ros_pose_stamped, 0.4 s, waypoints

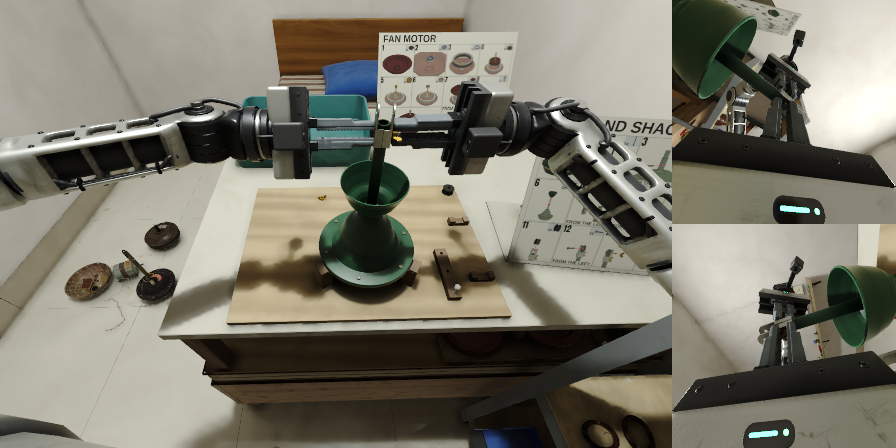R 464 -25 314, -16 99 -1, -9 -3 -100, 10. L 453 22 314, 16 -99 0, 45 7 89, 9. Base. Head 8 49. Camera 117 11 513, 65 10 -75, 15 -99 0
right_pose: {position: {x: 0.4639, y: -0.0250, z: 0.3139}, orientation: {x: -0.711, y: -0.026, z: 0.089, w: 0.697}}
right_gripper: {position: 0.0098}
left_pose: {position: {x: 0.4526, y: 0.0223, z: 0.3143}, orientation: {x: 0.672, y: 0.220, z: -0.109, w: 0.699}}
left_gripper: {position: 0.0091}
base: {forward: 0.0000, left: 0.0000, turn_left: 0.000}
head: {pan: 0.146, tilt: 0.851}

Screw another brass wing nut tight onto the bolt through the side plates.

right_pose: {position: {x: 0.4620, y: -0.0241, z: 0.3139}, orientation: {x: -0.684, y: 0.198, z: 0.307, w: 0.631}}
right_gripper: {position: 0.0002}
left_pose: {position: {x: 0.4535, y: 0.0227, z: 0.3141}, orientation: {x: 0.697, y: -0.101, z: 0.219, w: 0.676}}
left_gripper: {position: 0.0000}
base: {forward: 0.0000, left: -0.0001, turn_left: 0.000}
head: {pan: 0.144, tilt: 0.850}
